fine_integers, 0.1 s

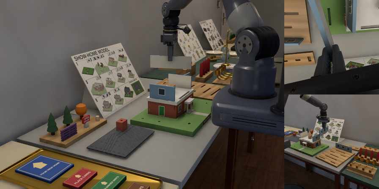R 475 -259 218, 0 0 -100, -18 98 0, 7. Base. Camera -77 1117 509, 44 -85 -30, -89 -45 -1
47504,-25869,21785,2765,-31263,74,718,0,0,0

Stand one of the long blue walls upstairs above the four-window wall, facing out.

47833,-22846,23225,7222,-30542,74,0,4,20,0
